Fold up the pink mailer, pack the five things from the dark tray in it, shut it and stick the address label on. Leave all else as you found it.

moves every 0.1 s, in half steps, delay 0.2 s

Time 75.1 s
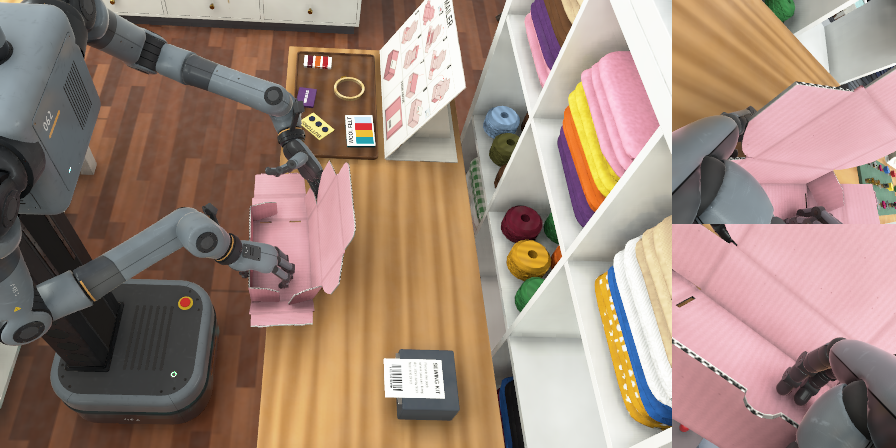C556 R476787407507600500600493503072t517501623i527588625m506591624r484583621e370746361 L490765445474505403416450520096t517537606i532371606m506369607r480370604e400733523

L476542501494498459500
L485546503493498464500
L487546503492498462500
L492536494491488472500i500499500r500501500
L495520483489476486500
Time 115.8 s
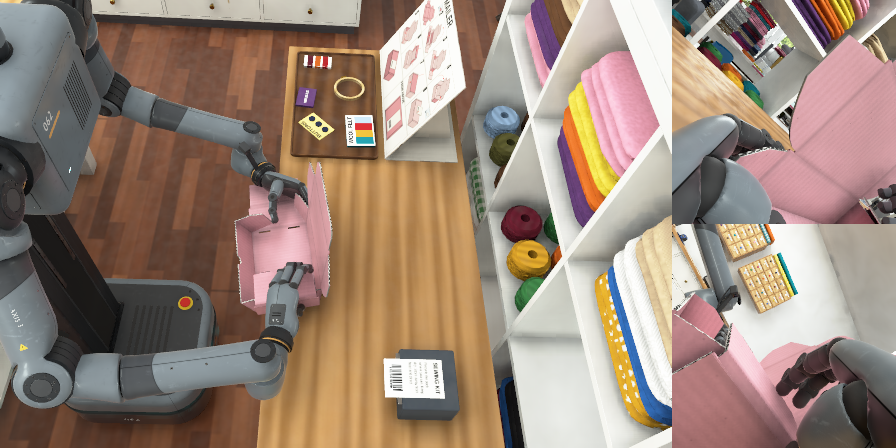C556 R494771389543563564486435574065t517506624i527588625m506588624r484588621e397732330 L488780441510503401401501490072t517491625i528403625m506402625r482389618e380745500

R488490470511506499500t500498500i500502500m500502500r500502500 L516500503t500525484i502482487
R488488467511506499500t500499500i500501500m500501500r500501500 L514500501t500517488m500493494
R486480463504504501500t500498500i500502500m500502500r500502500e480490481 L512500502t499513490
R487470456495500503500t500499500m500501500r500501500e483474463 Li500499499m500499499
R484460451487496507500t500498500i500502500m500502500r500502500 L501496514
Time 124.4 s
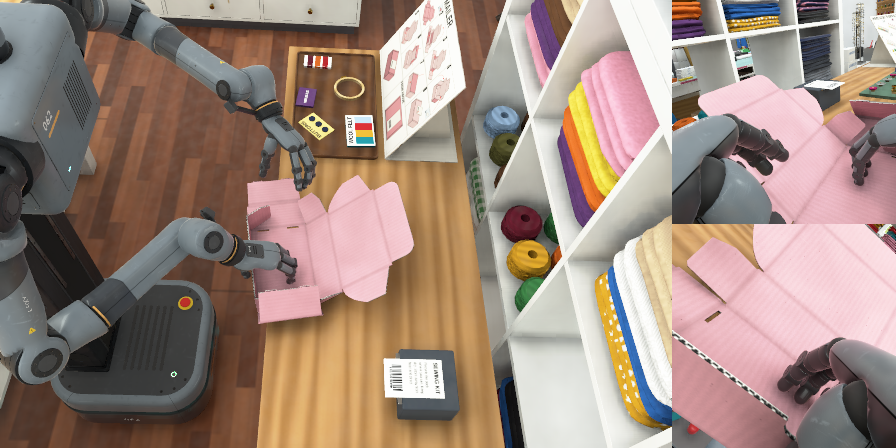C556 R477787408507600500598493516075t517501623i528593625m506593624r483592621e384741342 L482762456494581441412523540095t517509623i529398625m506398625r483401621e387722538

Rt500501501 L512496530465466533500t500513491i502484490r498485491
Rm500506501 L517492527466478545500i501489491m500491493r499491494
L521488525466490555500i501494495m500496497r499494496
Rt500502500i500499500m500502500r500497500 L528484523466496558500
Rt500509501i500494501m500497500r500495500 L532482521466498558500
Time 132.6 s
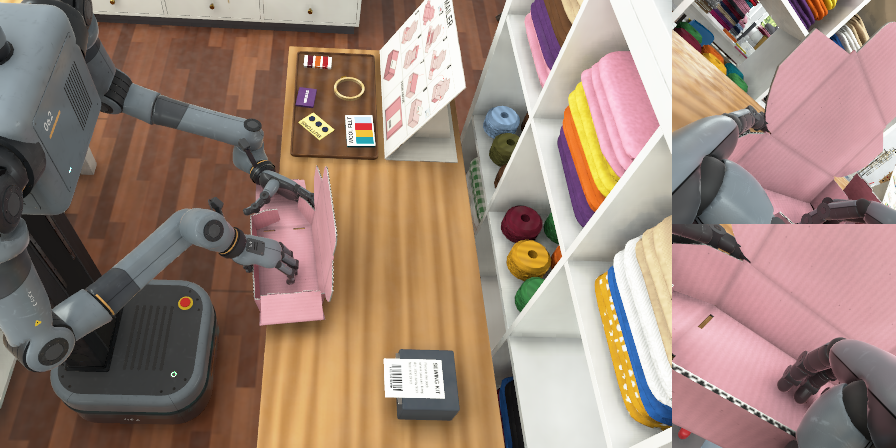C556 R478787410508600500600492499076t517501624i528593625m506594625r483593621e384743348 L483779439498504400400501502096t517537606i532368605m506369608r480370604e380745502

Rt500501500m500492500 L500500490498486499500i500502501
L499500489498484499500m500501500
L499500489498484499500
L500500487498484499500i500502502
L500500490500486500500
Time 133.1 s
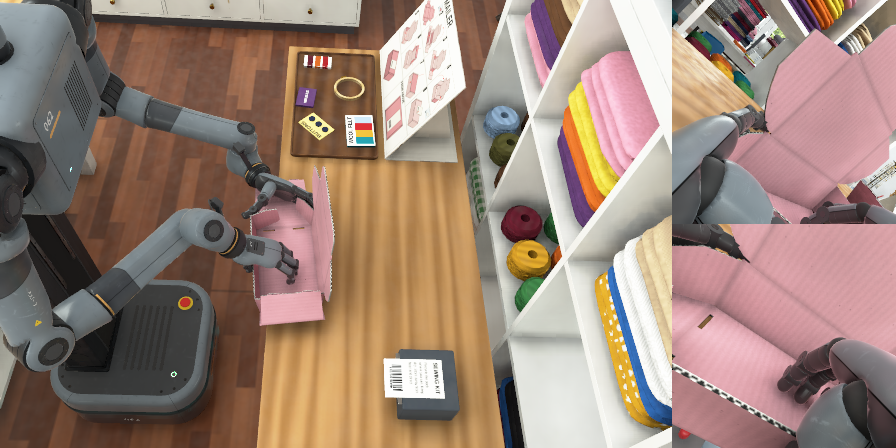C556 R478787410508600500600492499075t517501624i528593625m506593624r483593621e384743348 L483779438507503400400501493096t517537606i532369605m506368607r480369604e376745499

Rm500492501 Li500502502
L502500491
R496516502499502507500 Li500502501
Rt502501500 Lm500500501
hold
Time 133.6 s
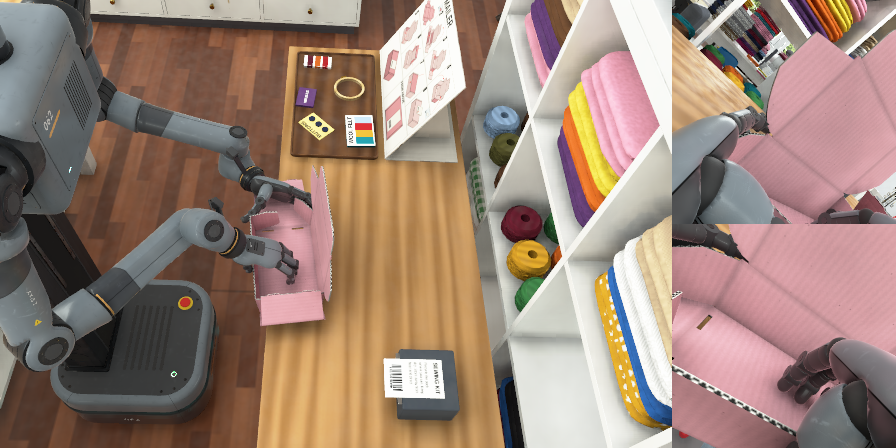C556 R478787410507600500600493499075t516501624i528593625m506593624r483593621e384743348 L483779437515503401401501485096t517537606i532370606m506369607r480369604e372746496

hold
R499516502 L505500491
R503516503 L508500491
R507514503 L509500492t500500499
R509514505t502500501 L511500493
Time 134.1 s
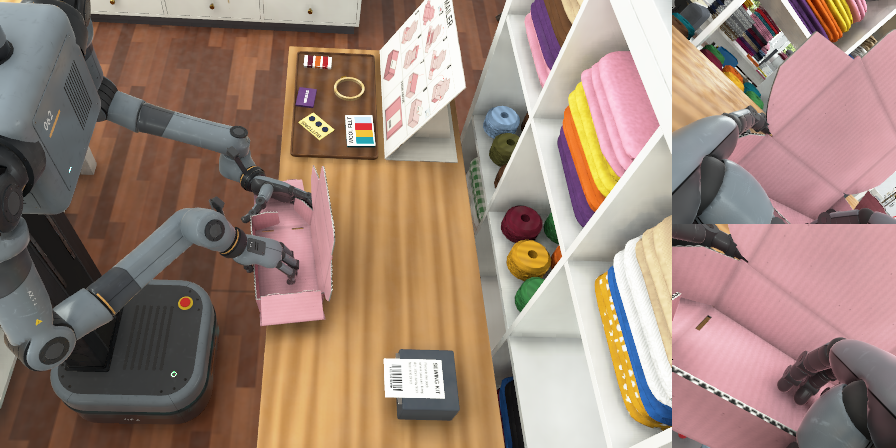C556 R478787410507600500600493499074t516502623i528593625m506592624r483593621e384743348 L483779437515503401401501485096t517537606i532371606m506369608r480369604e372746496

R509514505m500498502 L512500492
R509514505m500501502 L509500492i500500501
Rm500503502 L508504491m500500499e506500502
R503516505m500505502 L506508489e506500505
Rt502503500m500506502 L503512490e506500502
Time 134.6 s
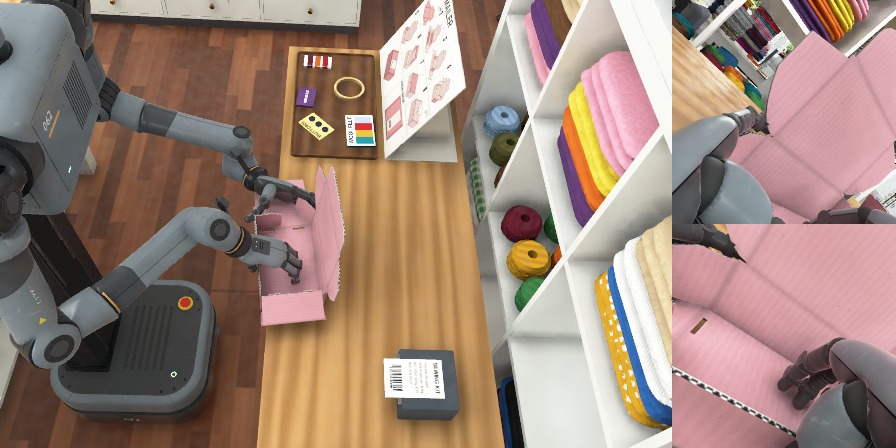C556 R480787410507600500600493498073t517499624i528593625m506585624r483593621e386744350 L485779437515503401401501485096t517537606i532370606m506369608r479369604e374746496

Rm500507502 L503514490e506500499
Rm500508502 L503516490i500502501e503502493
Rm500510502 L503520490t497500500e503506484
R502516504m500511502 L504520488t496499500
Rm500511501 L503518490t495499500
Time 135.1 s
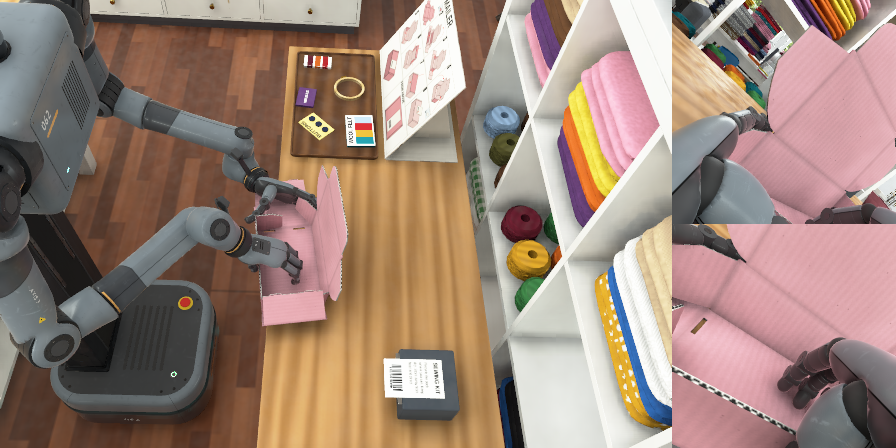C556 R481787410507600500600493498071t517501624i528593625m506587624r483593621e386744350 L485780437515504401401500485096t520538606i532370606m506369607r479369604e376745500

Rm500511501 Lt494499500
Rm500511501 L503516490t493499500
Rm500511501
R502516501m500511501 L500510490t492499500
R498516499m500511501 L499504489t491499500
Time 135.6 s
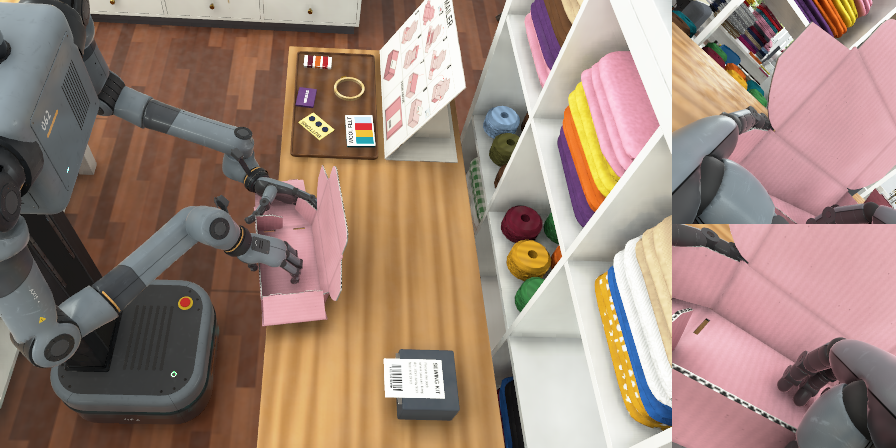C556 R480787410507600500600493498073t518502624i528593625m506590625r483593621e386744350 L485780437514505401401500486096t520538606i532370606m506369607r480369604e376745501

R498516499m500510500 L493502489t493499500
Rt500499500 L487504487
L490510487
Rt499500500m500505501 L494518488t500500499
Rm500504501 L496520489t501500500i499504503
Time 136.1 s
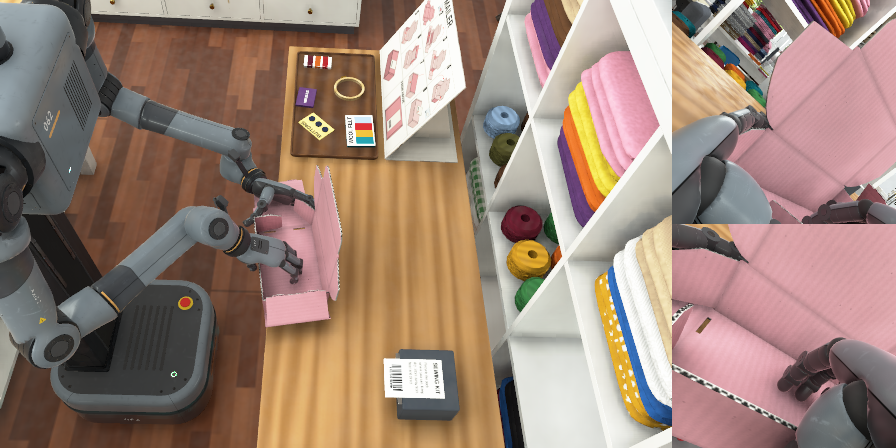C556 R480787410507600500600493498077t518501624i528593625m506597624r483593621e386744350 L483780436515505401401501485096t512536606i532368605m506369607r480369604e374745500

Rm500502502 Lt501500500
Lt501500500i499505504
Rm500500502 Lt501500500
Rm500500501 Lt502500500i499505504
Rm500499501
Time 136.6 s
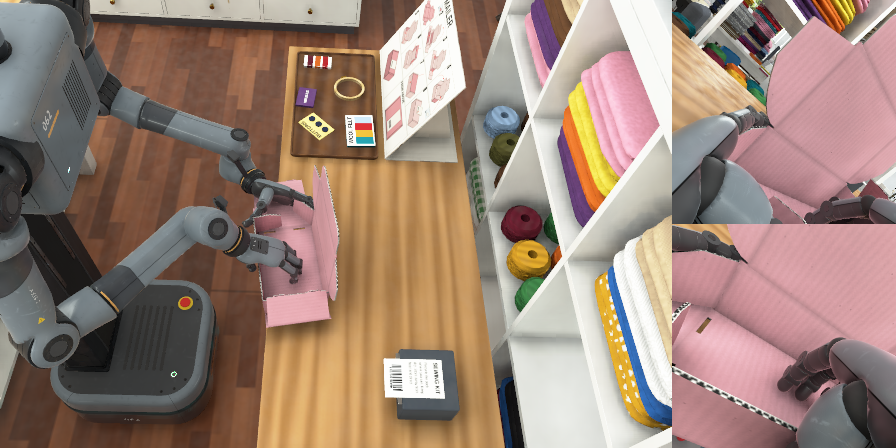C556 R480787410507600500600493498077t517501623i528593625m506597625r483593621e386744350 L483781436515507401401501485096t515537606i532369605m506369607r479369604e375745500

Rm500498501 Li499505503
Lt502500500
Rm500497501
Rm500496501
R500504500 Lt502500500
